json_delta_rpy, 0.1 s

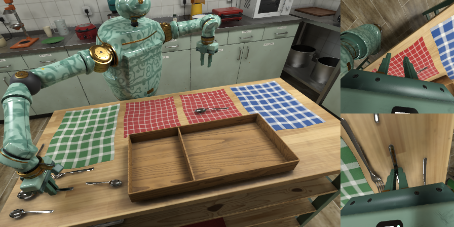R 339 -698 12, 1 0 -100, 73 -69 0, 9. L 430 209 160, 0 -1 -100, 100 -3 0, 34. Base. Camera 896 -669 606, -51 58 -63, 78 62 -6

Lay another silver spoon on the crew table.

{"right": {"position": {"x": -0.1, "y": 0.5, "z": 4.4}, "grip": 0.00}}
